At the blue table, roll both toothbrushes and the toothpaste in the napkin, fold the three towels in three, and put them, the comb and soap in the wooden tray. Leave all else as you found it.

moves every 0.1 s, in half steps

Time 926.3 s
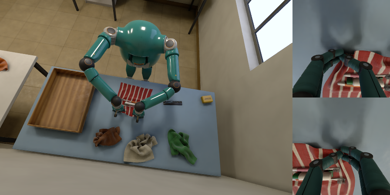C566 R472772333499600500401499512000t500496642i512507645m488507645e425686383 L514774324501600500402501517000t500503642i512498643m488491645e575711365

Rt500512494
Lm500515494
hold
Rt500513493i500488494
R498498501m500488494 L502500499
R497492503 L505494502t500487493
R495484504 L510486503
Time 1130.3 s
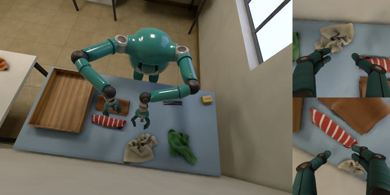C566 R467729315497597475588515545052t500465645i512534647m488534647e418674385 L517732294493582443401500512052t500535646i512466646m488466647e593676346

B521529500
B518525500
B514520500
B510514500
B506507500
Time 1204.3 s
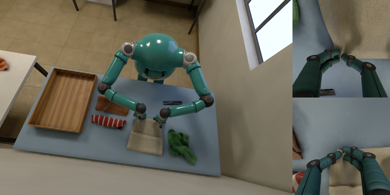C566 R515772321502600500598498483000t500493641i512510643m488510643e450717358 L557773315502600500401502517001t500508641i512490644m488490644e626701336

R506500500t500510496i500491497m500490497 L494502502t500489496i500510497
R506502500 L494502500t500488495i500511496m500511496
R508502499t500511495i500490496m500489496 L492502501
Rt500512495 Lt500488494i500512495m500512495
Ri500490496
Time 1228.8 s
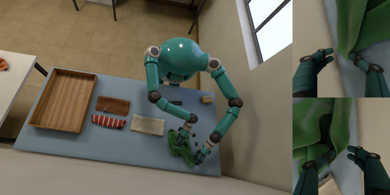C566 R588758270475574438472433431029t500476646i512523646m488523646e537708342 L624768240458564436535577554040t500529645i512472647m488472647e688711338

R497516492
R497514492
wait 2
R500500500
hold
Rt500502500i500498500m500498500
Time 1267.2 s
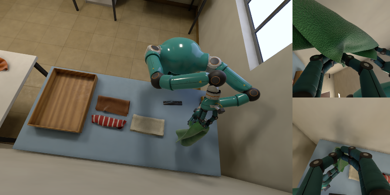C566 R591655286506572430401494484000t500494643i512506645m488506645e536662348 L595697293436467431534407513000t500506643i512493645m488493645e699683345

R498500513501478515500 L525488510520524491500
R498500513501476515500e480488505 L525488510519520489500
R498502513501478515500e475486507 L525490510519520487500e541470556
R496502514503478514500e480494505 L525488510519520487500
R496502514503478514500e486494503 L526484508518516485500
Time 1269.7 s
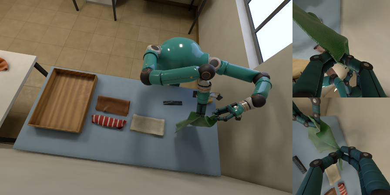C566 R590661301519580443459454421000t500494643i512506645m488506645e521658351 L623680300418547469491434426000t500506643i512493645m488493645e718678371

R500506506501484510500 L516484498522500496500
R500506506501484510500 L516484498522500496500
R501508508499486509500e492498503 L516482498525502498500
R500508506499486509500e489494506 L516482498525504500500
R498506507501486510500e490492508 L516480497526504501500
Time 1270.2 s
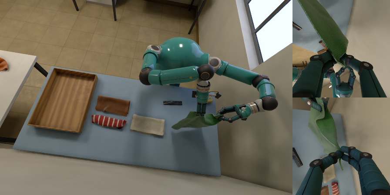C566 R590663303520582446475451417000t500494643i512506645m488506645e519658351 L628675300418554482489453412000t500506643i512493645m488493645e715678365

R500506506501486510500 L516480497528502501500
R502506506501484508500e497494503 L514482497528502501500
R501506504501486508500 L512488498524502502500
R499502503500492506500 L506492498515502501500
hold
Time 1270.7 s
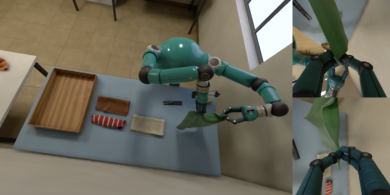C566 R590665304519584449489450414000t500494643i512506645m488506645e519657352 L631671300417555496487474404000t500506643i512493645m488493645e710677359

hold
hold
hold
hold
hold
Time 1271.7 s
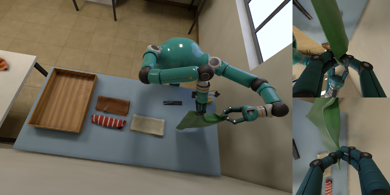C566 R590665304519584449489450414000t500494643i512506645m488506645e519657352 L631671300417555496487474404000t500506643i512493645m488493645e710677358

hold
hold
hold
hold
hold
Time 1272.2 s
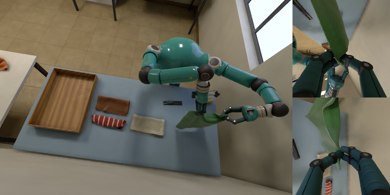C566 R590665304519584449489450414000t500494643i512506645m488506645e519657352 L631671300417555496487474404000t500506643i512493645m488493645e710677358

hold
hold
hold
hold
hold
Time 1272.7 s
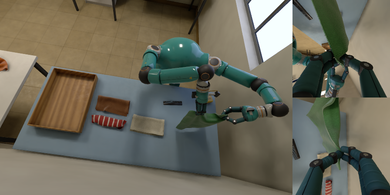C566 R590665304519584449489450414000t500494643i512506645m488506645e519657352 L631671300417555496487474404000t500506643i512493645m488493645e710677358

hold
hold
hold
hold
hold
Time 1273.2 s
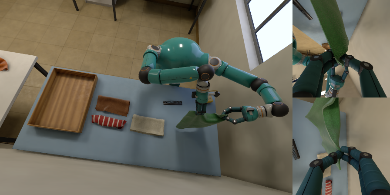C566 R590665304519584449489450414000t500494643i512506645m488506645e519657352 L631671300417555496487474404000t500506643i512493645m488493645e710677358

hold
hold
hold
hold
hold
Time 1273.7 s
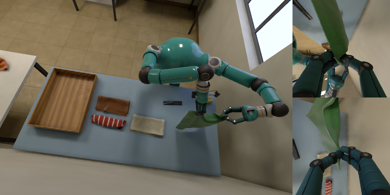C566 R590665304519584449489450414000t500494643i512506645m488506645e519657352 L631671300417555496487474404000t500506643i512493645m488493645e710677358

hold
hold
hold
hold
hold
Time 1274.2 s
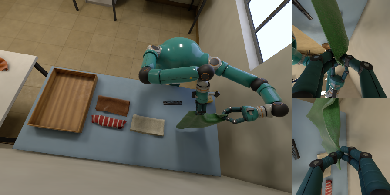C566 R590665304519584449489450414000t500494643i512506645m488506645e519657352 L631671300417555496487474404000t500506643i512493645m488493645e710677358

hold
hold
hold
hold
R501500504 L505504502505502507500
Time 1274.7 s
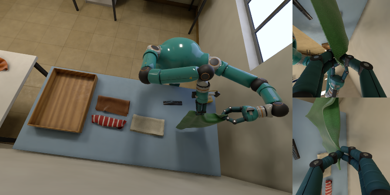C566 R590665304519584449489450414000t500494643i512506645m488506645e519657352 L631671300416555496487474404000t500506643i512493645m488493645e710677358

R503500508502500499500 L508508506508502516500
R503502509 L511510507509504520500
R501502510502500499500 L512508509509504520500
R500502511504500499500 L513510508509504520500
R502500512504500501500 L512512511509504520500
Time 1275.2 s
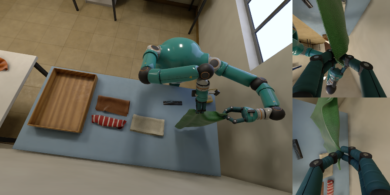C566 R590665307520585451489452413000t500494643i512506645m488506645e518657352 L634674302408538503488480403000t500506643i512493645m488493645e714681363

R503502514 L512512511509504520500
R503502516502500499500e494490506 L513510512510506518500
R503502516504500499500e491484512 L510508516511506519500
R502500518e495484510 L509508518509504518500
R504502524502500499500e496492506 L510508522506502511500
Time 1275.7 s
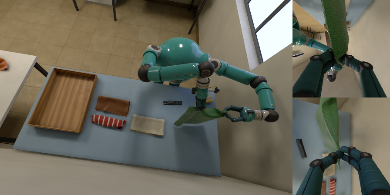C566 R591666312520586453489454412000t500494643i512506645m488506645e517654354 L637676307403521509488486402000t500506643i512493645m488493645e718685368

R505500532502500499500 L510504528
R505502538 L509506537
R505500545502500499500e491484512 L510504545
R507502550e490474519 L512504551
R509502556503500501500e493476517 L513504555
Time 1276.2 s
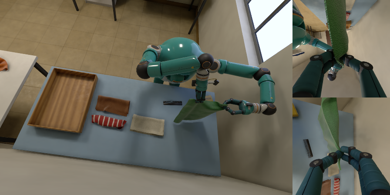C566 R593666324520586454489455411000t500494643i512506645m488506645e515651357 L639677319403521509488486402000t500506643i512493645m488493645e723678380

R508504559 L512504557
R508502559 L512504559500500500500
R508502559502500499500 L512504559
R507502557 L511502555
R508502552 L510502552e492468556
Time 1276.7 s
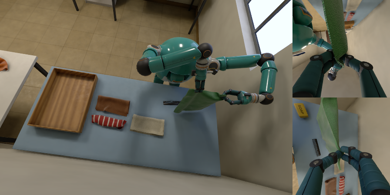C566 R595667340521587455488456411000t500494643i512506645m488506645e515647359 L642678335403521509488486402000t500506643i512493645m488493645e721663399

R508502546504500501500 L510502547
R507500538 L508502540
R504500530 L506502530
R502502516 L503500516
R499500504
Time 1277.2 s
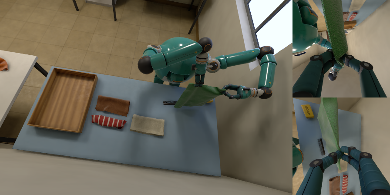C566 R596667348520588456489458410000t500494643i512506645m488506645e517644361 L644678343403521509488486402000t500506643i512493645m488493645e719658410

hold
hold
R500500500
hold
hold
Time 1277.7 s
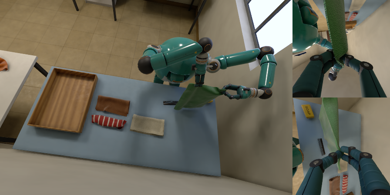C566 R596667348520588456489458410000t500494643i512506645m488506645e517644361 L644678343403521510487486402000t500506643i512493645m488493645e719658409

hold
hold
hold
hold
hold
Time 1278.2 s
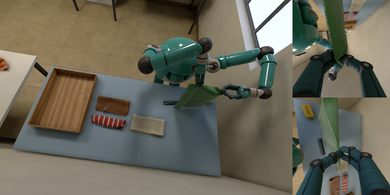C566 R596667348520588456489458410000t500494643i512506645m488506645e517644361 L644678343403521510487486402000t500506643i512493645m488493645e719658409

hold
hold
hold
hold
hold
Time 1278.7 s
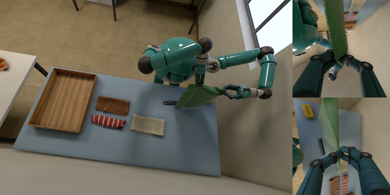C566 R596667348520588456489458410000t500494643i512506645m488506645e517645361 L644678343403521510487486402000t500506643i512493645m488493645e719658409

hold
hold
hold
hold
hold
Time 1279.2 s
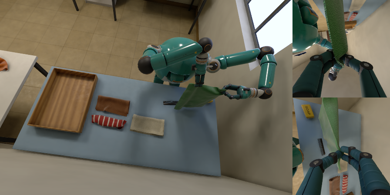C566 R596667348520588456489458410000t500494643i512506645m488506645e517644361 L644678343403521510487486402000t500506643i512493645m488493645e719658409

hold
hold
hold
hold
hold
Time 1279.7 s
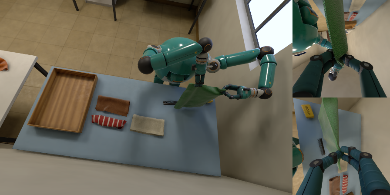C566 R596667348520588456489458410000t500494643i512506645m488506645e517644361 L644678343403521510487486402000t500506643i512493645m488493645e719658409

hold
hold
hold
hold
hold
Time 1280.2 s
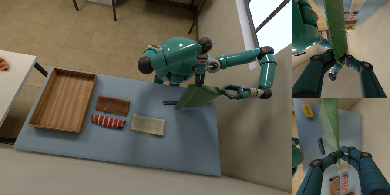C566 R596667348520588456489458410000t500494643i512506645m488506645e517644361 L644678343403521510487486402000t500506643i512493645m488493645e719658409

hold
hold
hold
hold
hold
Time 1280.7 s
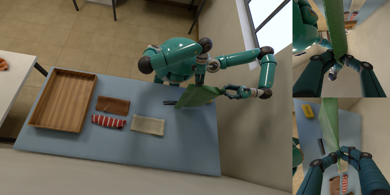C566 R596667348520588456489458410000t500494643i512506645m488506645e517644361 L644678343403521510487486402000t500506643i512493645m488493645e719658409

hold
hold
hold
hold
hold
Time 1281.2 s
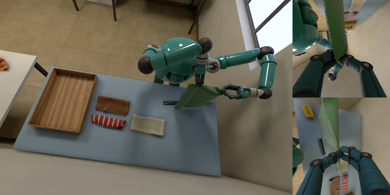C566 R596667348520588456489458410000t500494643i512506645m488506645e517644361 L644678343403521510487486402000t500506643i512493645m488493645e719658409

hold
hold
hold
R500494500 L498502501
R502490499
R503488501
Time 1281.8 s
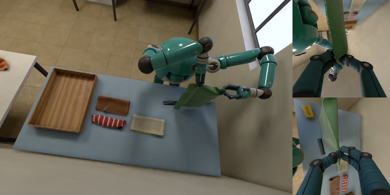C566 R596666348520588456489458410000t500494643i512506645m488506645e517644361 L643678343403521510487486402000t500506643i512493645m488493645e719658409

R503486501
R502486499 L498500501
R502490499
R500494500
hold
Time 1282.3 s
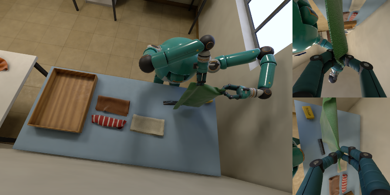C566 R596663348520588456489458410000t500494643i512506645m488506645e518643362 L643678343403521510487486402000t500506643i512493645m488493645e719658409

R500500500
hold
hold
hold
hold
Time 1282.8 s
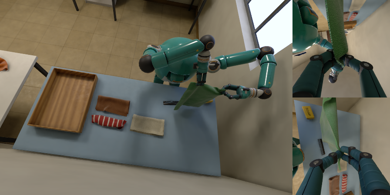C566 R597663348520588456489458410000t500494643i512506645m488506645e518643362 L643678343403521510487486402000t500506643i512493645m488493645e719658409

hold
hold
hold
hold
hold
hold
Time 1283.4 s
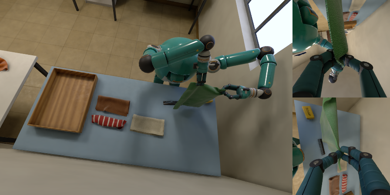C566 R597663348520588456489458410000t500494643i512506645m488506645e518643362 L643678343403521510487486402000t500506643i512493645m488493645e719658409

hold
hold
hold
hold
hold
hold
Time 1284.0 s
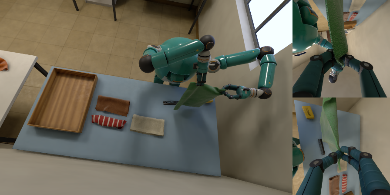C566 R597663348520588456489458410000t500494643i512506645m488506645e518643362 L643678343403521510487486402000t500506643i512493645m488493645e719658409

R496506459 L494508460500496500500
R490514419 L490514419500492500500
R490524400e486534479 L488524400501492502500
R489530404e487532481 L489530404500492500500
R490540412e489534481 L488538413500492500500
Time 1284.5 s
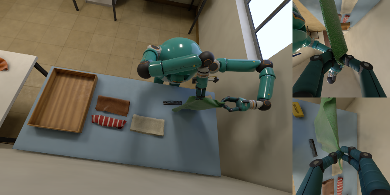C566 R594669326520588457489458410000t500494643i512506645m488506645e516650357 L641684321402521504493486401000t500506643i512493645m488493645e723670392

R490548419 L488548419500492500500
R492562422499500498500 L492562422500490500500
R493570426 L492568424500490500500
R494574428 L492572429500490500500
R494572430 L490572429498490501500
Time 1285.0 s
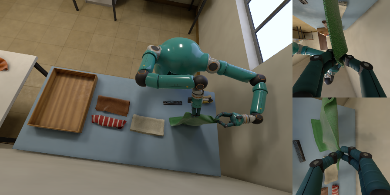C566 R593687305520588457489458410000t500494643i512506645m488506645e514662351 L639702300402520496501486401000t500506643i512493645m488493645e722687374

R492574431 L492574429499492498500
R492574429 L492574429499492498500
R492574429 L492572429500490500500
R492574431e506540487 L492574429500490500500e466546453
R492572431 L492572429500492500500e460544453
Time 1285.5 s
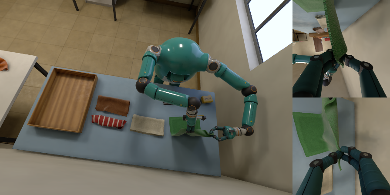C566 R591708285520588457489458410000t500494643i512506645m488506645e515675346 L637723280403520489508486401000t500506643i512493645m488493645e714703360

R494566434 L492566435500492500500
R496544459 L494542460
hold
hold
hold
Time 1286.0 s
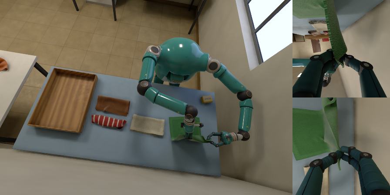C566 R590715278520588456489458410000t500494643i512506645m488506645e518680344 L636731273403520486511486402000t500506643i512493645m488493645e708709353

hold
hold
R499500498 L500500500
hold
hold
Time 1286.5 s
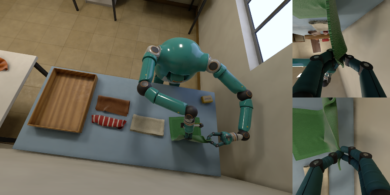C566 R590716278520588456489458410000t500494643i512506645m488506645e518680344 L636731273403520486511486402000t500506643i512493645m488493645e709709353

hold
hold
hold
hold
R506508487500496500500 L506506494500496500500
